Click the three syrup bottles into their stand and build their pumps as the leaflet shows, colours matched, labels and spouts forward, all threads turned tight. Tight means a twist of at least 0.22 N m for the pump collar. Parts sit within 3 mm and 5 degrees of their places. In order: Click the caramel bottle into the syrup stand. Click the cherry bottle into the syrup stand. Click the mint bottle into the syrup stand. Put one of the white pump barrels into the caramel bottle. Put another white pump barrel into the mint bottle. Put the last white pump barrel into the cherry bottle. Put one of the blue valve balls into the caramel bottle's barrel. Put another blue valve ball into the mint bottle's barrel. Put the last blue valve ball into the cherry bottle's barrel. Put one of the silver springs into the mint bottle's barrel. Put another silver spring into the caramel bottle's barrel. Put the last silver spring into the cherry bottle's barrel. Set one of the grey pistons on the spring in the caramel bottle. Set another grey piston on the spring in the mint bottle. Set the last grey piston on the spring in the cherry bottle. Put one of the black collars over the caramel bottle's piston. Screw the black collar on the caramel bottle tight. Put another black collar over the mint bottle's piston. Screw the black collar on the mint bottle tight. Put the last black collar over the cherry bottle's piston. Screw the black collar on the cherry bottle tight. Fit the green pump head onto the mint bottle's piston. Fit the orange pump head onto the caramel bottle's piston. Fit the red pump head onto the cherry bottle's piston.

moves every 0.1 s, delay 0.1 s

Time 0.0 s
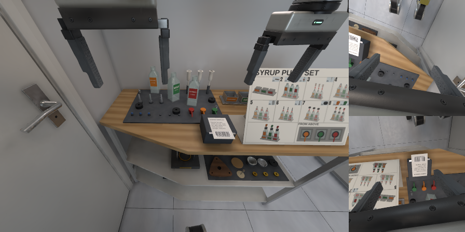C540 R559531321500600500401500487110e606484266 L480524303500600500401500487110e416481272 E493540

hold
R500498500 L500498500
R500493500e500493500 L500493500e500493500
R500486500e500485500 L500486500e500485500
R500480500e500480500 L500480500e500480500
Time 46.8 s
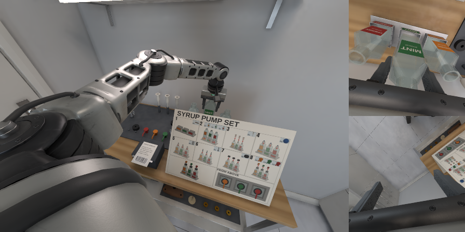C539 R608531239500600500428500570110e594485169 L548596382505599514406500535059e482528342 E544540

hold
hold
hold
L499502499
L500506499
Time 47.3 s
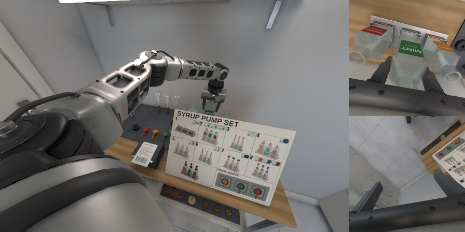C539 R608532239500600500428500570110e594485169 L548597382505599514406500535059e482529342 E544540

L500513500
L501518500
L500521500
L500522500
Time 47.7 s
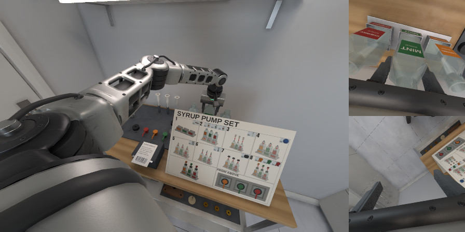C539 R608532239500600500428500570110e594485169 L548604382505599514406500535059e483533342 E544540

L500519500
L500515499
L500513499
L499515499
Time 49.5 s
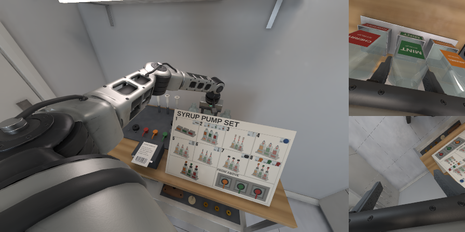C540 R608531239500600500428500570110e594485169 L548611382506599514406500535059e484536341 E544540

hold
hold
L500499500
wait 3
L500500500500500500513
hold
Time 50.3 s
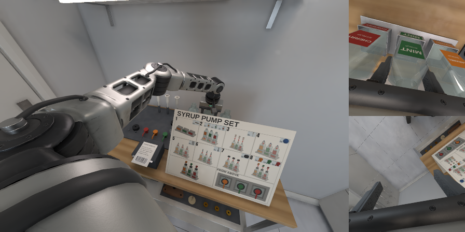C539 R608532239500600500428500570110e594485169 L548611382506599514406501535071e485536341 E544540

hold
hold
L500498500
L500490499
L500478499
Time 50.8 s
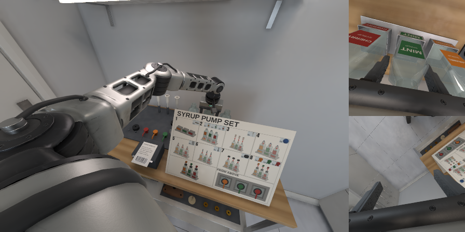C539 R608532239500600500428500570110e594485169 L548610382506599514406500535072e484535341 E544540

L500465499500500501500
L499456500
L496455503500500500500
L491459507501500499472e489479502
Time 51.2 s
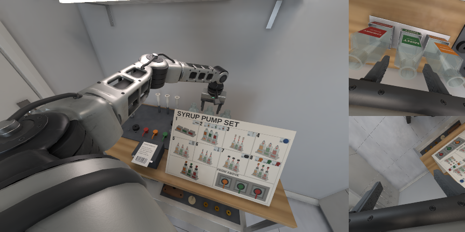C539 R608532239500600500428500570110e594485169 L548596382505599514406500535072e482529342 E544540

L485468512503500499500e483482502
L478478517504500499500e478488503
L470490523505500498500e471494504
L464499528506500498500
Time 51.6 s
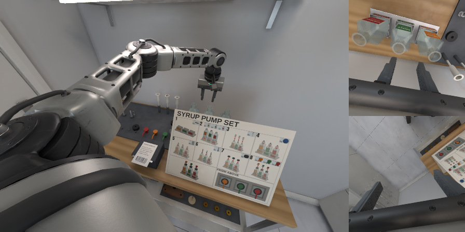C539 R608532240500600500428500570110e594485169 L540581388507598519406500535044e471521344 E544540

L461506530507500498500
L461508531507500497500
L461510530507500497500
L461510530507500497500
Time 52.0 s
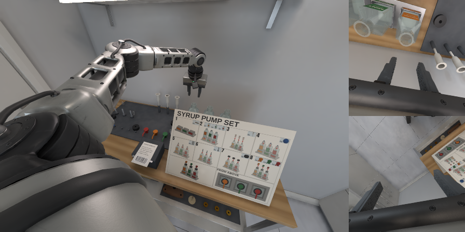C539 R608532239500600500428500570110e594485169 L525583400510595528406500535044e460523344 E544540

L462510530507500498500e474506497
L465509528507500498500e479503497
L475506519505500498500
L485503511503500499500
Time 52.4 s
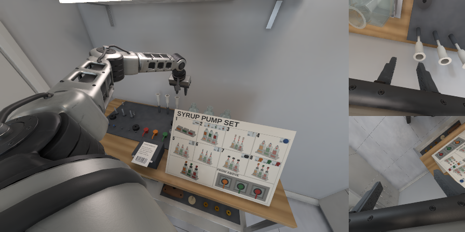C539 R608532240500600500428500570110e594485169 L507588414514591539406500535044e447527343 E544540

L492502506
L496501503
hold
hold
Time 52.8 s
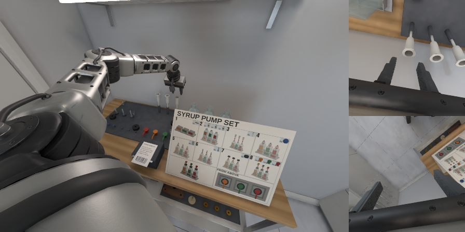C539 R608532239500600500428500570110e594485169 L504589416515590540406500535044e446527343 E544540

hold
L500505501
L500510501
L500516501
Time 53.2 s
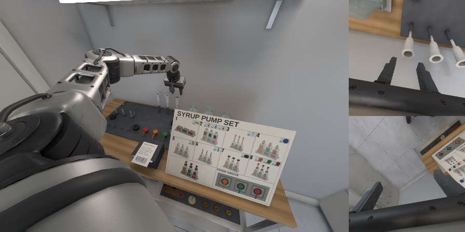C539 R608532239500600500428500570110e594485169 L503590416515590540406500535044e446528343 E544540

L500518500
L500515500
L500509500
hold
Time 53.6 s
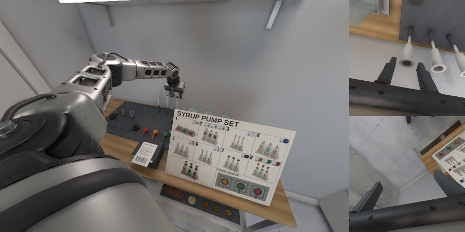C539 R608532239500600500428500570110e594485169 L503597416515590540406500535044e447530343 E544540

hold
L500500500500500500482
hold
hold
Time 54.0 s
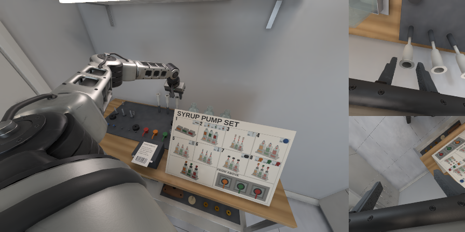C539 R608532239500600500428500570110e594485169 L503597416515590540406500535031e447531343 E544540

hold
hold
L500500500500500500493
L500500500500500500504
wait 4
L500490500
L500478500
L501463500
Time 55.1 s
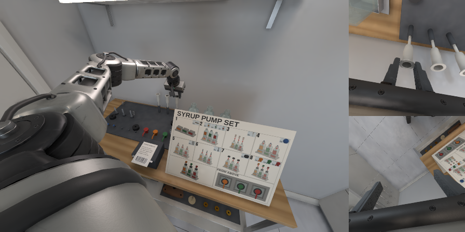C539 R608532239500600500428500570110e594485169 L503593416515590541406500535031e446529343 E544540

L502452499
L505450494500500500500e497480497
L510453488
L516458480
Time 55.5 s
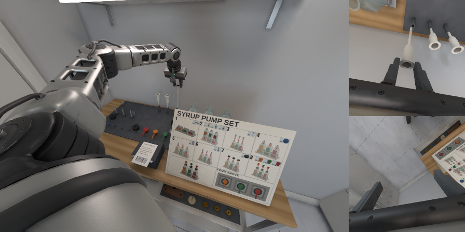C539 R608531239500600500428500570110e594485169 L505574415515590541406500535031e445523342 E544540

L522463473
L527466469
L529470466
L529477466e512485499
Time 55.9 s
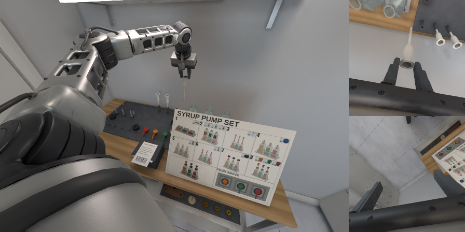C539 R608531239500600500428500570110e594485169 L515557402515590541406500535031e446517342 E544540

L527484468e512486499
L520492477
L512497487
L506500493
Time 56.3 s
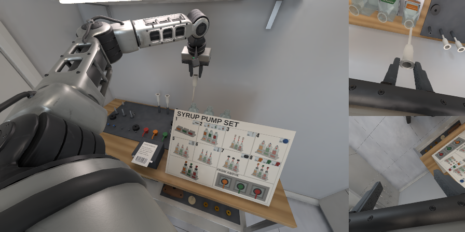C539 R608532240500600500428500570110e594485169 L526552390515590541406499535031e451512341 E544540

L503500496
hold
hold
hold
L500506500
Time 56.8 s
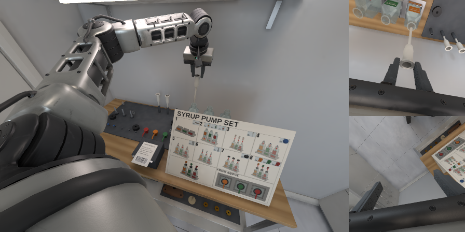C539 R608532239500600500428500570110e594485169 L527552389515590541406500535031e452512341 E544540

L500513499
L500526500
L500537500
L500543500e496513502
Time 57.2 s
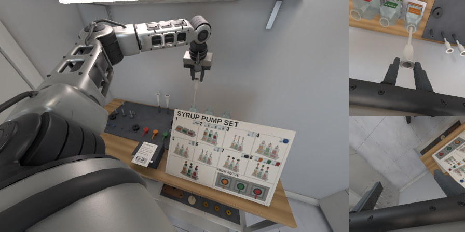C539 R608532240500600500428500570110e594485169 L527560389515590541406500535031e451516342 E544540

L500544500e498512502
L500540499e499513502
L500536500500500499500e500512502
L500533500
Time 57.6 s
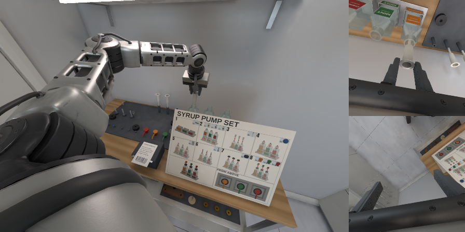C539 R608532239500600500428500570110e594485169 L527578389515590541406500535031e451521343 E544540

L500529500
L500521499
L501514500
L500507500
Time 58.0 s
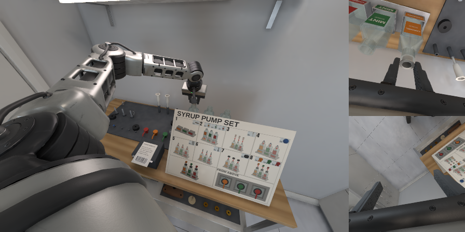C539 R608532239500600500428500570110e594485169 L527590389516590541406500535031e452525344 E544540

hold
hold
L501500499500500500511
hold
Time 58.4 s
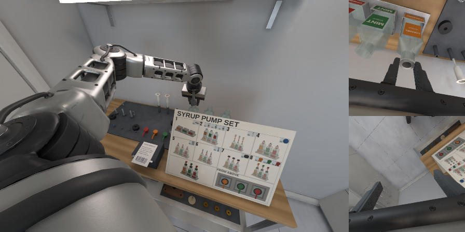C539 R608532239500600500428500570110e594485169 L527591389515590541406500535031e452525344 E544540

hold
hold
L499499501
L499493501
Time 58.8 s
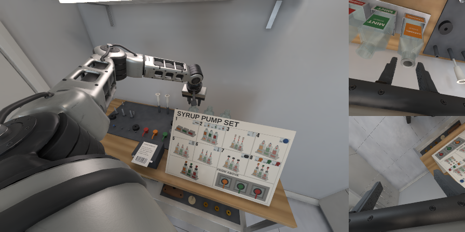C539 R608532239500600500428500570110e594485169 L527591388515590541406500535042e452525344 E544540

L498485502
L493479506
L486478512500500500503
L477487519
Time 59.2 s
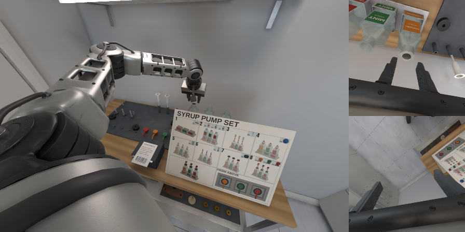C539 R608532240500600500428500570110e594485169 L525584391516590541406500535042e448523343 E544540

L470497525e482499496
L465504529
L462508531
L461510532
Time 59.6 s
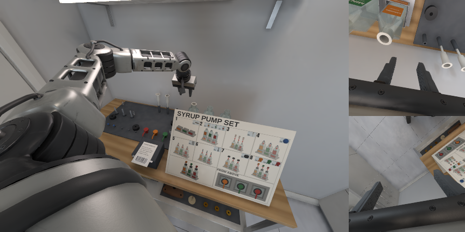C539 R608532240500600500428500570110e594485169 L511583402516590541406500535045e441525342 E544540

L462510532
L463509531
L465509529
L474506521
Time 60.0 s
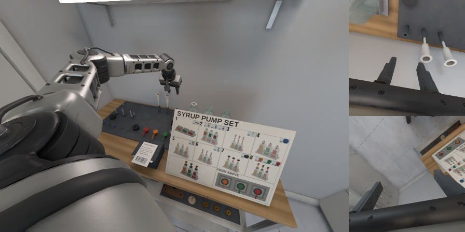C539 R608532239500600500428500570110e594485169 L494587416516590541406501535045e437528341 E544540

L485503512
L493501506e501497500
L496501503
hold
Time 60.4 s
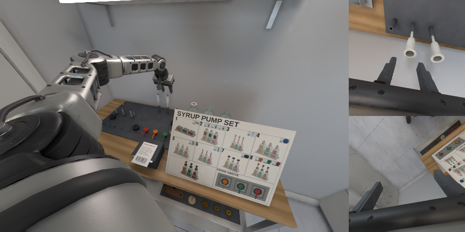C539 R608532240500600500428500570110e594485169 L488589421516590541406500535045e437528341 E544540

hold
hold
L500505501
L500511501
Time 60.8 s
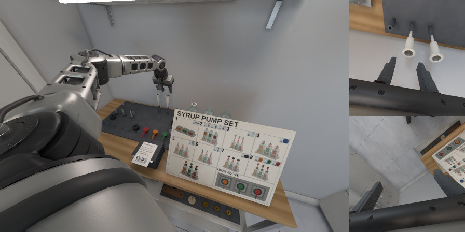C539 R608532240500600500428500570110e594485169 L487590421516590541406500535045e437528341 E544540

L500516501
L499518501
L499515500
L500509500
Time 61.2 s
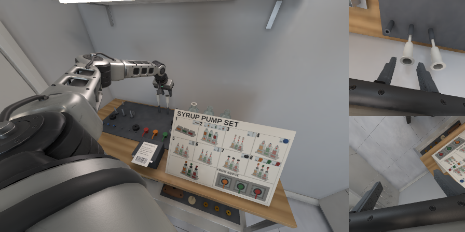C539 R608532239500600500428500570110e594485169 L487597422516590541406500535045e439531341 E544540

hold
hold
L500500500500500500481
hold
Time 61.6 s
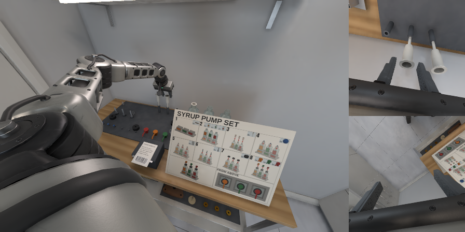C539 R608532239500600500428500570110e594485169 L487597422516590541406500535031e439531341 E544540

hold
hold
L500500500500500500493
L500500500500500500504
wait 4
L500491500
L500480500
L500465500
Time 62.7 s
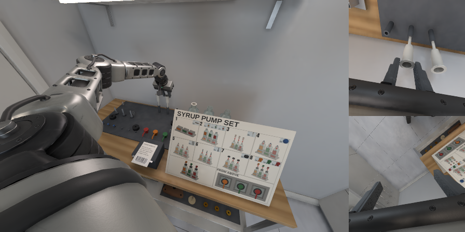C539 R608532239500600500428500570110e594485169 L487595422516590541406500535031e438530341 E544540

L501454499
L506452496
L513457492e502484499
L522464486e505485500
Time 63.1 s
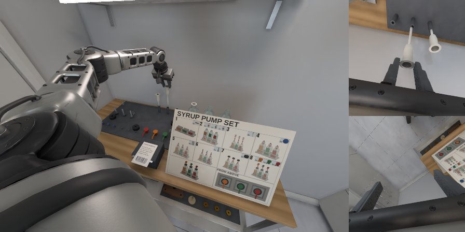C539 R608532240500600500428500570110e594485169 L489575420516590541406500535031e437524340 E544540

L530470480e508487501
L536474476e512487502
L540477474
L541479473
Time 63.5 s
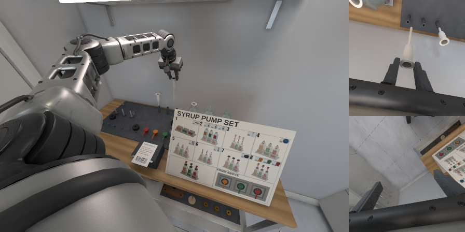C539 R608532239500600500428500570110e594485169 L503562411515590541406500535031e442518341 E544540

L541479473
L541482473
L542485473e526486501
L543489472e528486500
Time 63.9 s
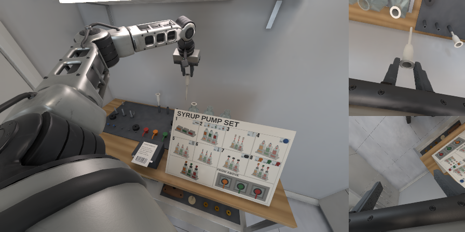C539 R608532240500600500428500570110e594485169 L519554401515590541406500535031e449515342 E544540

L543493471e530489499
L543498471e531491498
L540500473
L529501481
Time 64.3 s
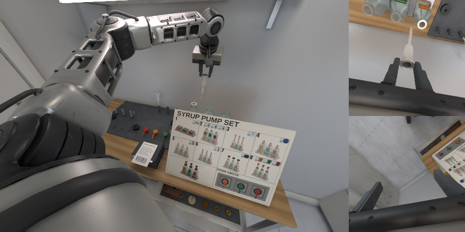C539 R608532239500600500428500570110e594485169 L538551388515590541406500535031e462509341 E544540

L517501489
L509501494
L505501497
L502500499
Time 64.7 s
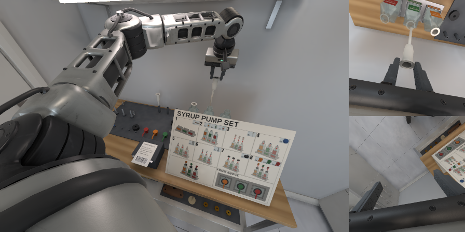C539 R608532239500600500428500570110e594485169 L548552382515590541406500535031e470508341 E544540

hold
hold
L500505499
L500513499
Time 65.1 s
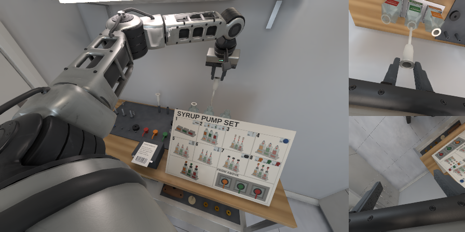C539 R608532239500600500428500570110e594485169 L548551381516590541406500535031e470508341 E544540

L499526499
L499537499
L500543500e499514504
L501544500
